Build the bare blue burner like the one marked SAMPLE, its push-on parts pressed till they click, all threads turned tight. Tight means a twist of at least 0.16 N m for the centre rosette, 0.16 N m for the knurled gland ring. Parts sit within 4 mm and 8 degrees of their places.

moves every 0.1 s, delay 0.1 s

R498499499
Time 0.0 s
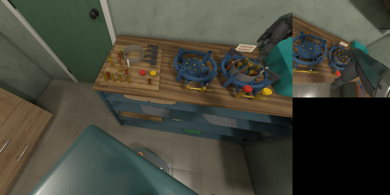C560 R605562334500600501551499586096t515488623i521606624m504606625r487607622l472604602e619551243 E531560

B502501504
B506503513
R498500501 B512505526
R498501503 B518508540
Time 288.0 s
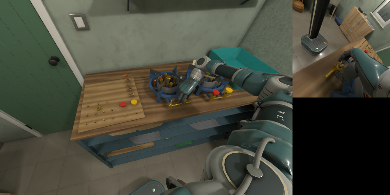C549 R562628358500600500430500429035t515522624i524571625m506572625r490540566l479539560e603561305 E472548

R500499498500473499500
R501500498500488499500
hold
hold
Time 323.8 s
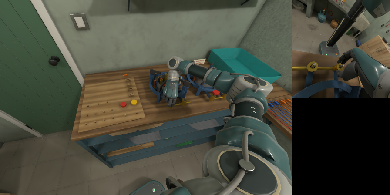C549 R541628353501600500472500404021t514527624i524563626m506563626r490540566l479540559e591569315 E472548

R499499499500545500500m500490495l501500497
R499499498501551500500t504524492i498489496m500489495r500500497
R499499498501554500500l501500498
R500499498501555500500r500500497l500500498
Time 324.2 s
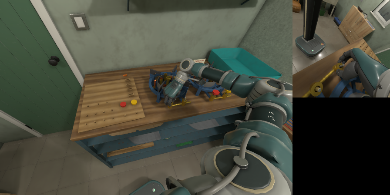C549 R541628353501600500417501444019t515530624i524563625m506563625r491540562l479540556e601565306 E472548

R500499498500556500500r500500497l500500498
R500499498500552501500
R500499498501544501500t503523492r499501497l500501498
R499499498501539500500
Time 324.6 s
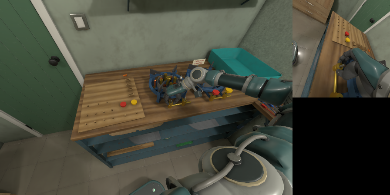C549 R541628353501600499402501520019t515530624i524563625m506564625r491540559l479540554e612555292 E472548

R499499499501535499500e508491486
R499499499501531499500r500501499l500501499
R499499498500529500500
R499499498500529500500
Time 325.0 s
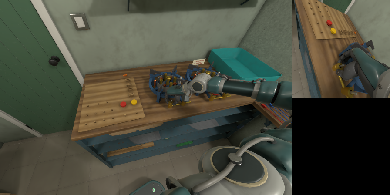C549 R541628353501600500424501565019t515530624i524563625m506564625r490541557l478541552e615551286 E472548

R499499498500530500500r500501499l500500499
R499499498500532500500
R499499499500536500500
R499499499501541500500
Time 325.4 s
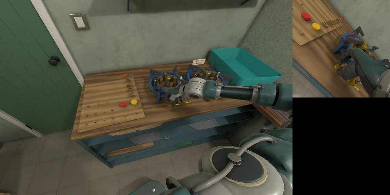C549 R541628353501600499462501592019t515530624i524563625m506564625r490542556l478541551e615551286 E472548

R499499499501549500500
R499499499500554500500
R499499499500556499500
R500499499500554499500e467527538
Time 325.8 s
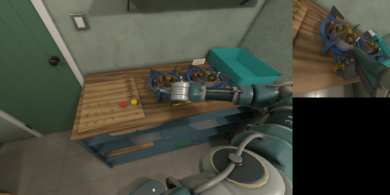C549 R541628353500600500534500594019t515530624i524563625m506563625r490542556l478541551e609559297 E472548

R500499499500546499500
R500499499499535499500
R500499499499520499500
hold
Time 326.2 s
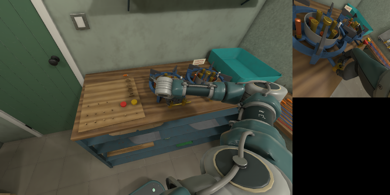C549 R541628353501600501582499558019t515530624i524563625m506563625r490542556l478541551e598569309 E472548

R500499499500501500500
hold
Rt502518495i499491498m499492497r500501500
R500498499t501506498i500497499m500497499r500501500
R500498499500497500500t500499500i500501500m500501500r500499500
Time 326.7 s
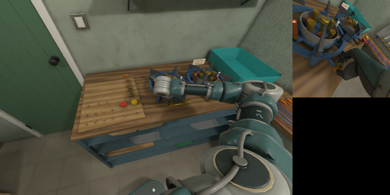C549 R541628353501600501583499555019t515529624i524563625m506563625r490543556l478541551e596570310 E472548

R500498499500491500500t500499500i500502500r500499500
R499499498500484500500t500499500i500503500m500502500
R499499498500473500500t500499500i500503500m500503500
R500500498499461500500t500495500i500506500m500506500r500500501l500499501
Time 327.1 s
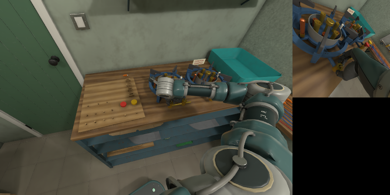C549 R541628353501600501572499570024t515527625i524566625m506565625r490542556l478541551e599568308 E472548

R500500498500452500500t500495500m500506500r500498503l501498503
R499499498500448501500r500499506l501498505
R499499498500448501500r500499504
R499499498500450501500i499501500
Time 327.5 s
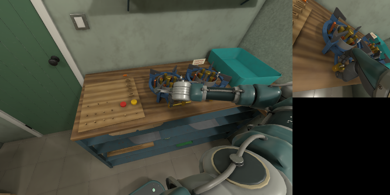C549 R541628353501600500509500600034t515522625i524571625m506572625r490540560l479539555e610559296 E472548

R500500498500456500500r500500502l500501503
R500499500500462501500
R499499500500466501500r500500502l500500503
R499499500501469501500r500500502
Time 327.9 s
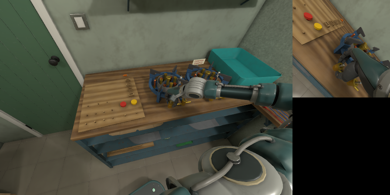C549 R541628353501600499448501585035t515522625i523572625m506572625r490541563l478540558e615551287 E472548

R500500499500470501500r500500502
R500499499500470500500r500500502
R499499499500470500500
R498499499500469501500
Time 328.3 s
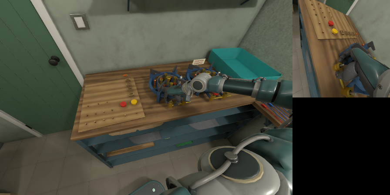C549 R541628353501600499416501554035t515522625i523572625m506572625r490540565l478539559e615550287 E472548

R498499498500463501500
R499499498500456500500
R499499499500450500500
R498500499500446500500e477524533
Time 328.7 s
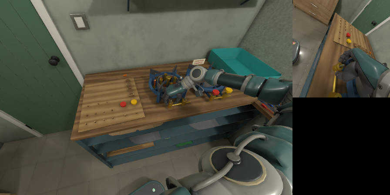C549 R541628353501600499400501497035t515522625i523572625m506572625r490540566l478539559e611556293 E472548

R499500498500445500500
R499499499500445500500
R500500498500445500500
R500499498500446499500e468511528
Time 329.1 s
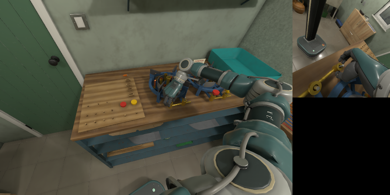C549 R540628353500600500434500425035t515522625i523572625m506572625r490540566l478539559e600566307 E472548

R500499498500452499500
R500499499501461499500
R500500499501475498500
R500500499500490498500
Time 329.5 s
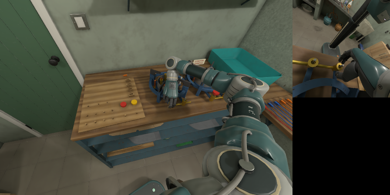C549 R541628353500600500493500400035t515522625i523572625m506572625r490540566l478539559e589570316 E472548

R500500499500498499500
hold
Rt500501500m500499500
Rt500506500i500495500m500495500
R500500498500502500500
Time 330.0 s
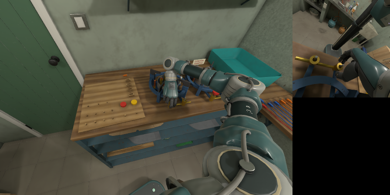C549 R541628353501600500498500400034t515522625i523572625m506571625r490540566l478539559e587570317 E472548

R500500498500503500500t500506500i500495500m500495500
R500499498500504500500t500505500i500495500m500495500
R500499498500507500500t500500499i500495500m500495500
R500500498500512500500i500495500m500495500
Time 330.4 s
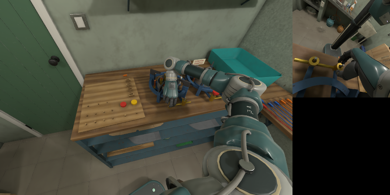C549 R541628353501600499492500400023t515527625i523565626m506565625r490540566l478539559e588570317 E472548

R500500498501520500500t501504499i500499499m500499499
R500499499501527500500t502514497i500497499m500496498r500500499l501500499
R500499499500536500500t503523494i499493497m500493496r500500497l501500497
R499500499500544500500t503525492i498490497m499489495
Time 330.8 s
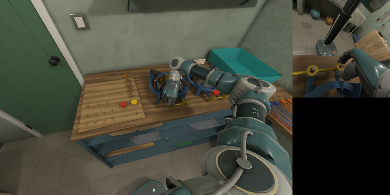C549 R541628353501600500460500409020t514529624i524563625m506564625r490540565l479539559e592569314 E472548

R499499498501550500500t503523493r500500497
R499499498501555500500i498490497r500500497l500500498
R499499498501556501500l500500498
R499499498501556501500r500500497l500501498
